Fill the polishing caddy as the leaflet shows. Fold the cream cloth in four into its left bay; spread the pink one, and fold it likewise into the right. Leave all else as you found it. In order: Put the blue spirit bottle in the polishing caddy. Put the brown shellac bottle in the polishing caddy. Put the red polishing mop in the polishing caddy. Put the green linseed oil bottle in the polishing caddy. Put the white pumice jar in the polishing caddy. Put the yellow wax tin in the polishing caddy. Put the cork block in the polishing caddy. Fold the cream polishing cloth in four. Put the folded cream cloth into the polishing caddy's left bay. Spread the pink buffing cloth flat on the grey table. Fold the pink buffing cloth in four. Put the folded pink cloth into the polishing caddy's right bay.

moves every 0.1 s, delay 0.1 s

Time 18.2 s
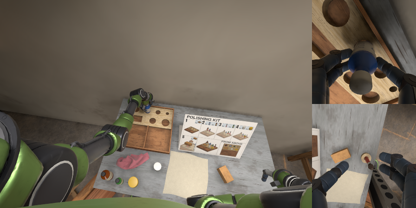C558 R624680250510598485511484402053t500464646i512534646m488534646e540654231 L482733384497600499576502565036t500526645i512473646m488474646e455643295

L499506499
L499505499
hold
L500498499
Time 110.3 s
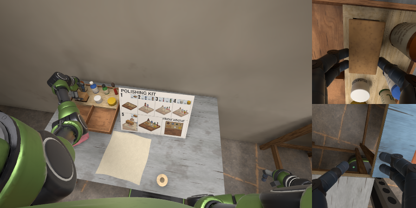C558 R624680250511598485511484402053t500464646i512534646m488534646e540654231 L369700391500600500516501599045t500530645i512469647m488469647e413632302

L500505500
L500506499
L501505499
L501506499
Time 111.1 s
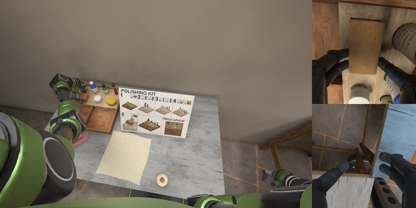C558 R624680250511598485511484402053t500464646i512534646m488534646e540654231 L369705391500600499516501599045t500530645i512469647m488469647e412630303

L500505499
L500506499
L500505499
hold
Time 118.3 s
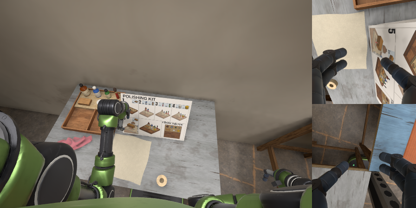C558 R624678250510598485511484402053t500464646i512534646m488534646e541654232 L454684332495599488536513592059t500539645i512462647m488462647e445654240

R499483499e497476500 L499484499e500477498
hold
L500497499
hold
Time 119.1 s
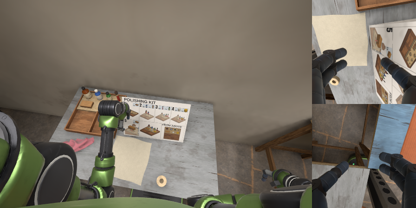C558 R623680250510598485511484402053t500464646i512534646m488534646e540654232 L453686332495599488536513592059t500539645i512462647m488462647e445654240

B497527500
B495536501
B494544501
R497498499 B493551501
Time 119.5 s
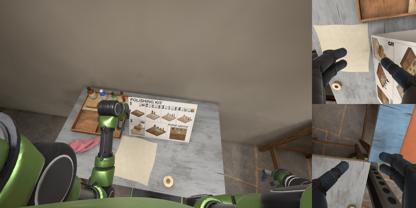C558 R622680250510598485511484402053t500464646i512534646m488534646e540653231 L452686332495599488536513592059t500539645i512462647m488462647e446654240

B493557500
B493561500
B492563501
B491564501
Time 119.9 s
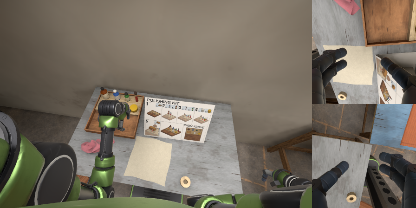C558 R624680250510598485511484402053t500464646i512534646m488534646e543654232 L453686332495599488536513592059t500539645i512462647m488462647e448654240

B492564501
B493562501
B493559501
B493554501
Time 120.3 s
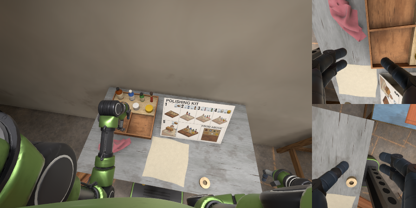C558 R624680250511598485511484402053t500464646i512534646m488534646e544654232 L454686332496599488536513592059t500539645i512462647m488462647e449654240

B494547500
B495539500
B496531500
B497522501
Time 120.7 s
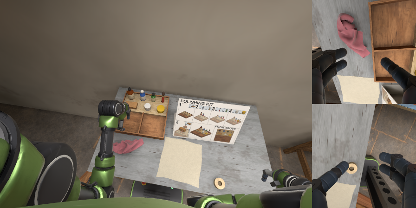C558 R624680250511598485511484402053t500464646i512534646m488534646e543654231 L454686332496599488536513592059t500539645i512462647m488462647e449654240

B498512500
hold
hold
hold
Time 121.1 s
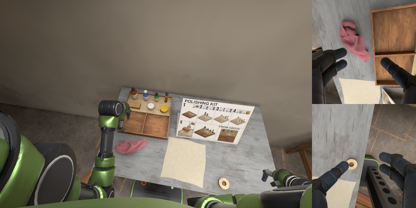C558 R624680250511598485511484402053t500464646i512534646m488534646e541654232 L454686332496599488536513592059t500539645i512462647m488462647e446654240

hold
hold
hold
R492504508500496501500 L508504492500505499500t500498500i500502500m500502500
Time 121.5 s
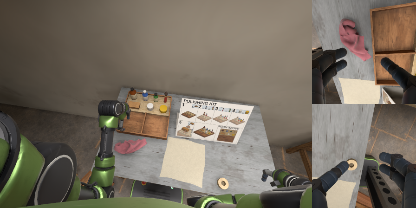C558 R624680250510598485511484402053t500464646i512534646m488534646e540654232 L453686332495599488536513592059t500539645i512462647m488462647e445654240

R487510519500492502500 L520509484501510499500t500490499i500508499m500508499
R480518533500486504500 L535516474501517499500t500496500i500503500m500503500
R474524543501482505500 L545520467501521498500t500487498i500510498m500510498
R469527549501479506500 L551524463501525497500t500504501i500498500m500498500
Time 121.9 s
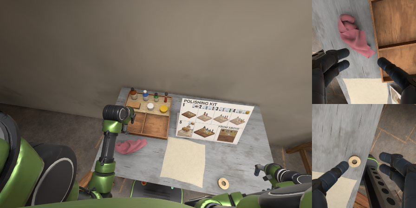C558 R619684258509599485522484404053t500464646i512534646m488534646e538653230 L462690326494599490548512587049t500533645i512467646m488467646e444653235

R465529551501478506500 L553525461501526497500
R461529551501477506500 L554526460501527497500
R458529550502477505500 L554526459501527497500t500503500
R455530547502477504500 L554526459501527497500
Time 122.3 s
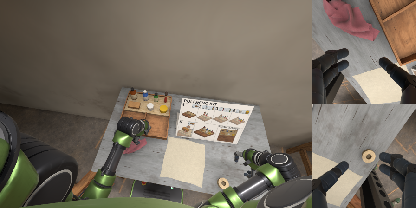C558 R607694276506599487548486413053t500464646i512534646m488534646e539653225 L481699313494600493573510567053t500536646i512465646m488466646e436651228

R452530544503477504500 L554526460501527496500
R449530540504477503500 L555526460501527496500
R447530538504478503500 L555526460500527496500
R445530534505478503500 L555526460500526496500
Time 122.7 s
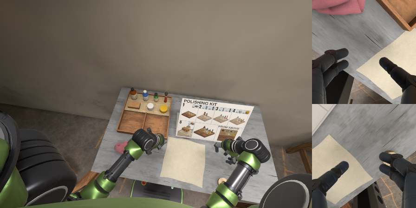C558 R590705292505599491571490430053t500464646i512534646m488534646e542653220 L500708299495600496592507540054t500536645i512465646m488465646e428651230

R444530531505478503500 L555526460500526496500
R442530528505478503500 L555526459501527497500
R441529526504478503500 L555525460501527497500
R442528524503479504500 L554525461500526497500
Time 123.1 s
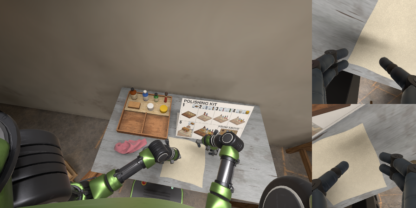C558 R570716303504600497587494451053t500464646i512534646m488534646e547653217 L519717285496600499600504508054t500536645i512465646m488465646e428653240

R446526522503480504500 L551523464500524497500
R456521518502484504500 L542519470500520497500
R467515513502488503500 L530513478500515497500
R481508507 L517507487
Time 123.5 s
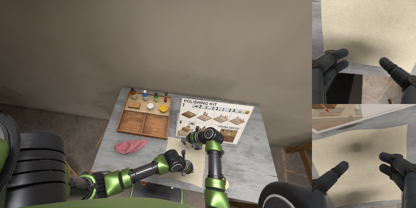C558 R552725310501600499596498472053t500464646i512534646m488534646e552654221 L535725273498600500598502481054t500536645i512465646m488465646e437654248

L507503494499504499500
R497500500 L502500497
hold
hold
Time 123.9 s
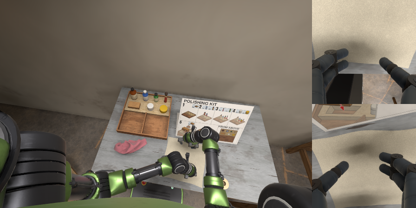C558 R549726312500600500597500475053t500464646i512534646m488534646e553654223 L539726271500600500597500475054t500536645i512465646m488465646e441655249

hold
hold
R501511500 L500512500
R502522500500499500500 L501523500501499499500
R502529500 L501529500
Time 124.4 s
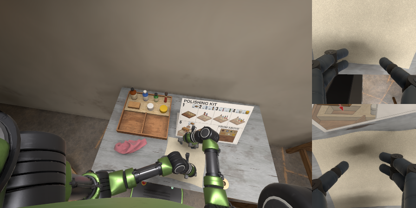C558 R549728312500600500597500475053t500464646i512534646m488534646e553654223 L539729271500600500597500475054t500536645i512465646m488465646e441655249

R501527500 L501526500
R500521499500500500500 L501520500
R500514499 L500514499
R499507499 L499508499
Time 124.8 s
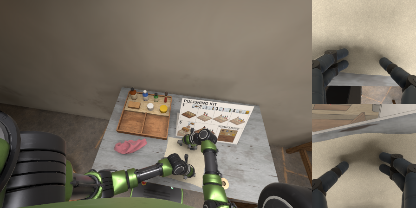C558 R549738312500600500597500476053t500464646i512534646m488534646e554655227 L539738271500600500597500476054t500536645i512465646m488465646e444655250

R499503499 L499503499
hold
hold
Rt500504500i500496500m500496500 Lt500496500i500504500m500504500
Rt500505500i500495500m500495500 Lt500495500i500505500
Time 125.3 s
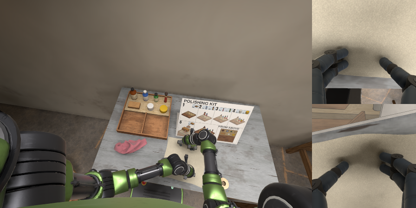C558 R550739312500600500597500476053t500464646i512535646m488535646e554655227 L539739271500600500597500476054t500536645i512465646m488465646e444655250

Rt500505500 Lm500505500
Rt500505500i500495500m500495500 Lt500495500i500504500m500504500
Rt500505500i500495500m500495500 Lt500495500i500504500m500504500
Rt500506500i500495500 Lt500495500i500504500m500504500
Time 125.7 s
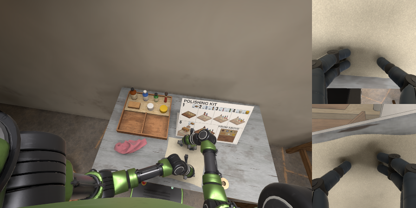C558 R549739312500600500597500476043t500469646i512530646m488530646e554655227 L539739271500600500597500476044t500531645i512469646m488469646e444655250

Rt500506500i500495500m500495500 Lt500495500i500504500m500504500
Rt500506500i500495500m500495500 Lt500495500i500504500m500504500
Rt500506500i500495500 Lt500495500i500504500m500504500
Rt500506500i500495500m500496500 Lt500495500i500504500m500504500
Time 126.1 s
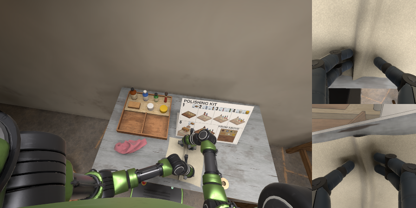C558 R549739312500600500597500476032t500475646i512524646m488525646e554655227 L539739271501600500597499476035t500525645i512473646m488473646e444655250

Rt500506499i500495500m500496500 Lt500496500i500504500m500504500
Rt500506499i500495500m500496500 Lt500496500i500504500m500504500
Rt500506500i500495500m500496500 Lt500496500i500504500m500504500
Ri500496500m500496500 Lt500496500i500504500m500504500
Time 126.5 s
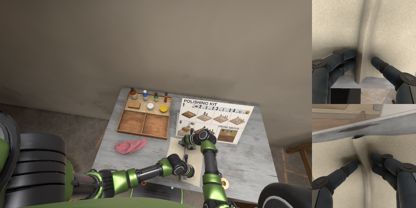C558 R550739312500600500597500476021t500482645i512519646m488520646e554655227 L539739271501600500597499476026t500520645i512478646m488478646e444655250

Rt500504500i500496500m500496500 Lt500496500i500504500
Rt500505500i500496500m500496500 Lt500496500i500504500m500504500
Rt500505500i500496500m500496500 Lt500496500i500504500
Rt500505500i500496500m500496500 Lt500496501i500504501m500504501
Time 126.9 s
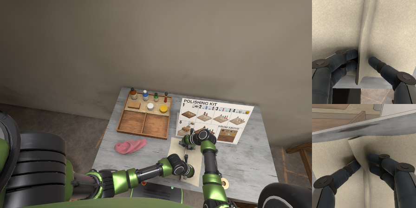C558 R549739312500600500597500476011t500487645i512514646m488516646e554655227 L539739271501600500597499476017t500516645i512482646m488482646e444655250

Rt500505500i500495500m500496500 Lt500496501i500504501m500504501
Rt500505500m500496500 Lt500496500i500504500m500504500
Rt500505500i500495500m500496500 Lt500495500i500506500m500505500
Rt500505500i500495500m500496500 Lt500494500i500506500m500505500
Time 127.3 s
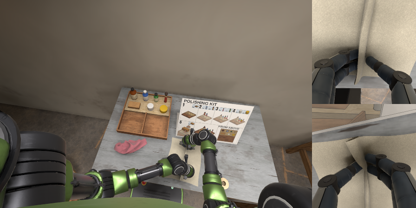C558 R549739312500600500597500476002t500492646i512510646m488511646e554655227 L539738271501600500597499476008t500511646i512486647m488486647e444655250

Rt500505500i500495500m500496500 Li500505500m500505500
Rt500506500i500494500m500495500 Lt500495500i500505500m500505500
Rt500502499i500493499m500495500 Lt500495500i500506500m500505500
Ri500492499m500494500 Lt500499500m500506500
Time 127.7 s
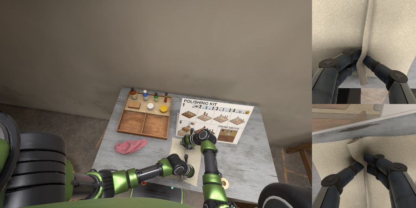C558 R549738312500600500597500476000t500493647i512508648m488509647e554655227 L540738271501600500597499476000t500506646i512491647m488490647e444655251

Ri500497498m500492499 Li500504499m500507499
Rm500492499 Li500502499m500508499
Rt500511495i500492496m500493496 Lm500508499
Rt500523488i500481491m500484491 Lt500485493i500512495m500511495
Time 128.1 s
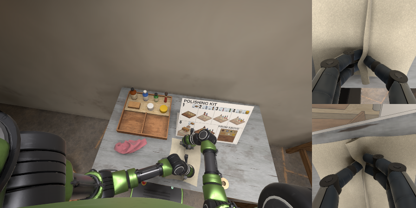C558 R550738312500600500597500476000t500491647i512507647m488506648e554655227 L539738271501600500597499476000t500508647i512492648m488493648e444655250

Rt500533478i500473485m500476485 Lt500473484i500522489m500520489
Rt500535476i500471483m500473484 Lt500465475i500529483m500527483
hold
Rt500533477i500472484m500475485
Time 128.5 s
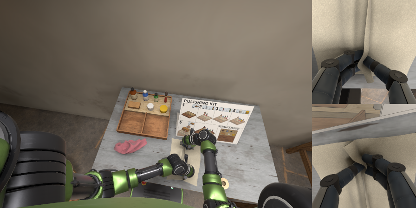C558 R549739312500600500597500476000t500494645i512505647m488505646e554655227 L539738271501600500597499476000t500505645i512493647m488496647e444655250

Lt500468477
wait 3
R508490498500500498500 L506491496499501497500
R516479496499500496500 L514480494498501493500
R525467494499500495500 L523468492497500489500m500525485
R529460493499501494500 L528462491496500488500
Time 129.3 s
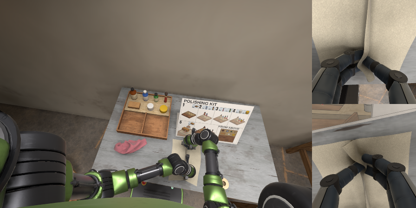C558 R553734311502600499597498476000t500494645i512505647m488504646e553654225 L543734270506600499597494476000t500505645i512494647m488496646e444655250

R532457492499501493500 L530458490496500487500
R533456492498501492500 L531457490496501486500
R533456492498500492500 L531456490496501485500
R532457493498500491500 L530457490496501485500
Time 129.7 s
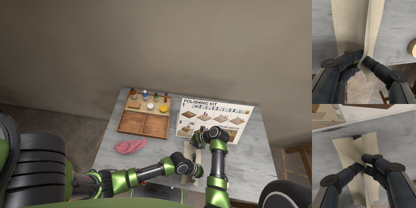C558 R564720308510599498596490476000t500494645i512505647m488504646e552654223 L554720268522598495595478476000t500505645i512494647m488496646e444655250

R528460494498500491500 L526461491496500486500
R521468495498501491500 L519470493496500487500
R505486499498501492500 L503488496
R489505503498500493500 L488506501499500495500
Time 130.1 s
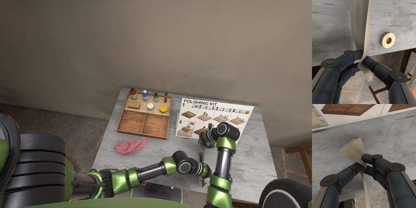C558 R573708306520598496595480476000t500494645i512504647m488504646e551654222 L563708265537592490590462477000t500505645i512494647m488496646e444655250

R477518506498500494500 L476519503
R472522508499500494500 L472524505500500498500
R469524508499500493500 L469526506499500498500
R467526509499500493500 L467527506499500498500
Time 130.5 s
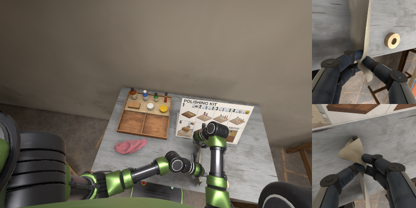C558 R566713308527596493593472477000t500494645i512504647m488504646e553654222 L556713267540591490588459477000t500505645i512494647m488496646e439654248

R466527509499500492500 L465528506499500497500
R465527509499500492500 L465528506499500497500
R465527509499500492500 L465529506499500497500
R465528509499500493500 L465529507499500497500
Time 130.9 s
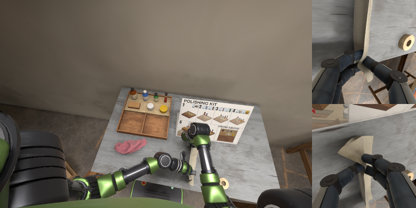C558 R555723310537593490590462478000t500494645i512504647m488504646e555654225 L544723270543590489587455478000t500505645i512494647m488496646e432654244

R465528510499500493500 L465529507499501497500
R466527509499500493500 L466528506499500497500
R469524508500500493500 L469525505500500497500
R474520507500500495500 L474521504500500497500
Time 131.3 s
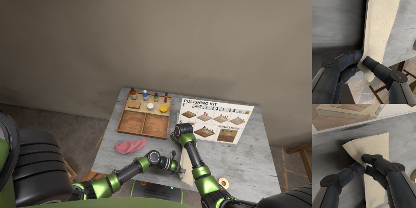C558 R543733313545588488586453479000t500494645i512504647m488504646e555655234 L533733273547588488585452479000t500505645i512494647m488496646e430653240

R483512505500500497500 L483513502
hold
hold
hold
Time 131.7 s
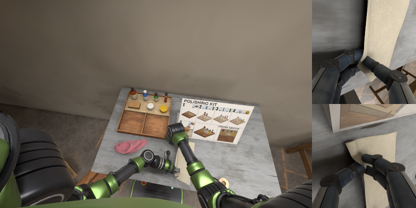C558 R538737314549586487584450479000t500494645i512504647m488504646e553655240 L528737274549586488584450479000t500505645i512494647m488496646e430652237

hold
Rt500529480i500476486m500479487 Lt500472481i500524487m500521487
R499497501t500512491i500492494m500493495 L499499498t500489492i500509494m500507494
Rt500492499i500510499m500510500 L499498498t500509499i500492499m500489499
R500496500t500484500i500517500m500516501 L499497498t500517501i500486500m500483501
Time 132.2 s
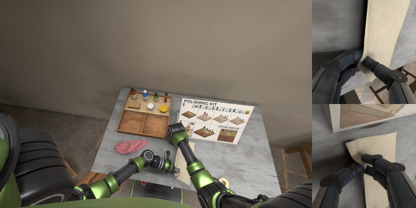C558 R538737315548587487584450479000t500494645i512504646m488504646e553655240 L527737274549587488584450479000t500505645i512493647m488496646e430652237

R500496500t500482501i500518501m500518501 L500496498t500520502i500484501m500482502
R500494499t500488501i500512501m500512501 L500494499t500513502i500489501m500488501
R496485500t500496501i500504501m500505501 L496485500t500504500i500496500m500496500
R494475500m500500501 L492474501500501500500
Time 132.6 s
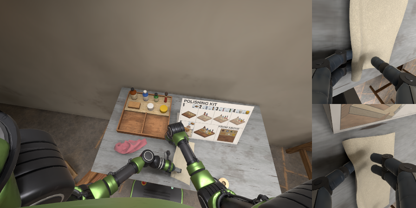C558 R538736315548587488584450479026t500477645i512521646m488521646e553655240 L527736274548587488584450479027t500523645i512479646m488479647e429652236

R499465498501502501500m500499500 L490466502503508502500t500499500m500501500
R510459493503505502500t500496500i500505500m500504500 L491465502506517503500t500505500i500495500m500495500
R528461487505510504500t500487500i500513500m500513500 L494473501508526505500t500507500i500493500m500494500
R545467481506513505500i500513500m500513500 L499483501510532507500
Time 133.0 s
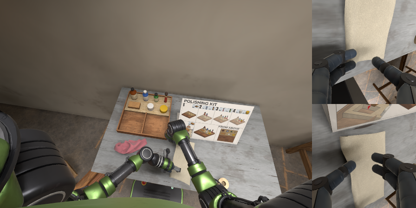C558 R539723314546588488584452475031t500475646i512523647m488523647e555655233 L524724275545588486581453466031t500525645i512477646m488477646e428651233

R556472478506515506500 L504490503511535508500t500503500
R559473477506516506500 L508494506512536508500t500504500i500496500m500496500
R560474478505516507500 L514499511512537508500t500507500i500493500m500492500
R561474479503516508500 L518503515512537508500
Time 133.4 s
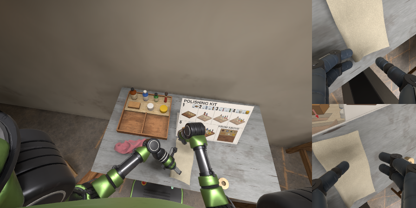C558 R554714308538592488582460459052t500465646i512534647m488534647e556654222 L524721276532593482566465434041t500529645i512472646m488472646e434653240

R563474479503516509500 L522506518511537508500
R564474479505516511500 L524506520511536507500
R565474476507516511500 L525507520511536507500
R565473473510516511500 L525507519512536507500
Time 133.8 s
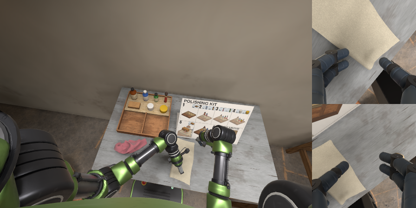C558 R576705301524596486576473441053t500464646i512535647m488535647e549653216 L531723282516598486532481407053t500536645i512466646m488465646e450655254

R564473470512517509500 L524506518512535507500
R562474469514517508500 L522505517511532507500
R558475469514517506500 L517504513508525506500
R552477471513516504500 L511503509506518504500
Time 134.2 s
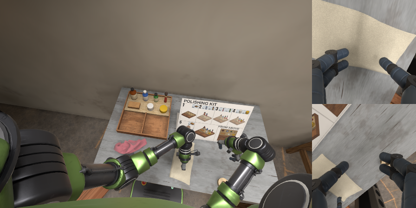C558 R597696291509600497565492425053t500464646i512535647m488535647e542653221 L539726289504600496491496400053t500536645i512466646m488465646e467651264

R541481476511513502500 L505501505503510502500
R529485481509510501500
R516491488
L499500499
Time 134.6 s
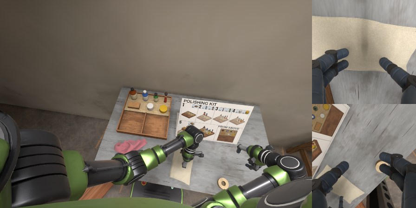C558 R613689283504599511552507415053t500464646i512535647m488535647e542654228 L542727292499600500475500403053t500536645i512466646m488465646e474649267

hold
hold
hold
L494510499500503500500
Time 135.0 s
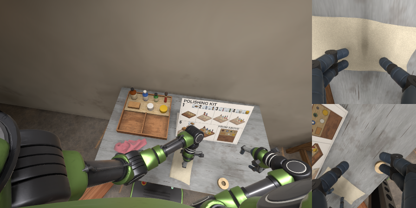C558 R615688282505599513550509414053t500464646i512535647m488535647e543654229 L542727292499600500475500403053t500536645i512466646m488465646e474649267

L490520499500505499500
L490526499
L493525500
L497520500501501500500
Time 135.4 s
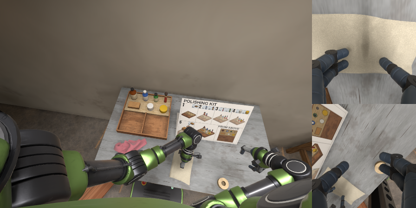C558 R615688282505599512550508414053t500464646i512535647m488535647e543654229 L540732291500600500471500404053t500536645i512466646m488465646e474649267

L498514500
hold
L499503499
hold
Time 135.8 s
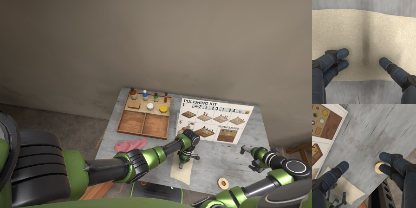C558 R615688282505599512550508414053t500464646i512535647m488535647e543654229 L539738292500600501471501404053t500536645i512466646m488465646e476648268

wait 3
L499501499
Lt500501501i500499501
hold
hold
Lt500495500i500505500m500505500
hold
Lt500495500i500505500
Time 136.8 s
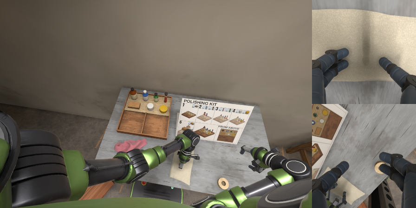C558 R615688282505599512550508414053t500464646i512535647m488535647e543654229 L539738292500600501471501404053t500535646i512466647m488466646e476648268

Lt500495500i500505500m500505500
Lt500495500i500505500m500505500
Lt500495500i500505500m500505500
L499501500500500500500t500495500i500505500m500505500
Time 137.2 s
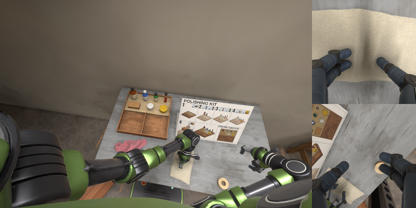C558 R615688282505599512550508414053t500464646i512535647m488535647e543654229 L539738292500600500471500404042t500530646i512471647m488471646e476648268

Lt500495500i500505500m500505500
Lt500495500i500505500m500505500
Lt500495500i500505500m500505500
L498501499t500495500i500505500m500505500
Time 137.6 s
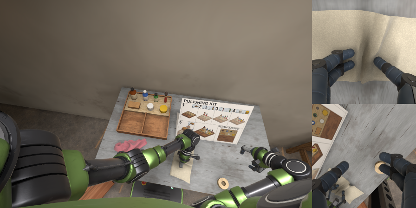C558 R615688282505599512550508414053t500464646i512535647m488535647e543654229 L539738292500600500471500404032t500525646i512476647m488477646e476648269

Lt500495500i500505500m500505500
Lt500495500i500505500m500505500
Lt500495500i500505500m500505500
Lt500495500i500505500m500505500
